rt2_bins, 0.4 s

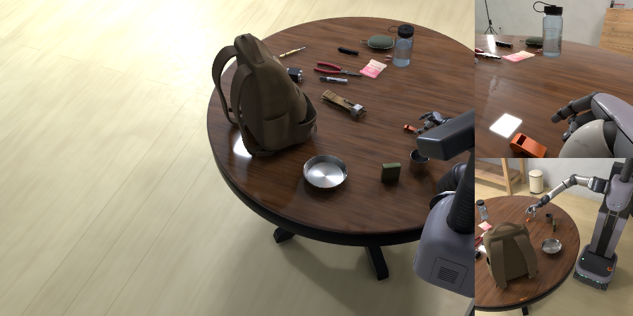R 260 -661 803, 71 3 -71, 4 -100 0, 41, tips 13 3 105, 13 76 106, 5 37 62, -9 34 56. Camera 96 790 2268, 37 -55 -75, -89 -45 -11

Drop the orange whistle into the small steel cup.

0 128 129 129 128 128 128 128 128 128 128 128 128 128 128 128 128 128 128 128
